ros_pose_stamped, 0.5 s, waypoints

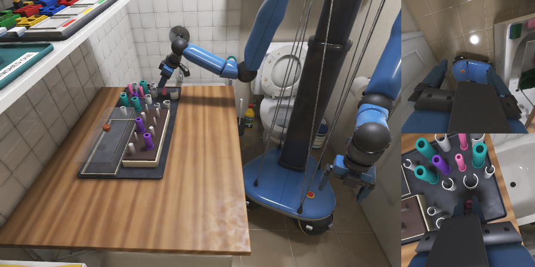R 222 -696 89, 14 -48 -86, -96 -28 0, 19. L 510 150 55, 0 0 -100, 0 -100 0, 94. Camera 1078 -10 683, -66 -37 -66, -46 89 -4
right_pose: {position: {x: 0.2216, y: -0.6961, z: 0.0887}, orientation: {x: 0.772, y: -0.580, z: 0.208, w: 0.157}}
right_gripper: {position: 0.0191}
left_pose: {position: {x: 0.5104, y: 0.1495, z: 0.0546}, orientation: {x: -1.000, y: 0.000, z: 0.000, w: 0.000}}
left_gripper: {position: 0.0940}

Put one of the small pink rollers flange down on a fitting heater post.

right_pose: {position: {x: 0.2907, y: -0.6739, z: 0.1623}, orientation: {x: 0.809, y: -0.529, z: 0.215, w: 0.138}}
right_gripper: {position: 0.0152}
left_pose: {position: {x: 0.5104, y: 0.1497, z: 0.0546}, orientation: {x: -1.000, y: -0.001, z: 0.000, w: 0.000}}
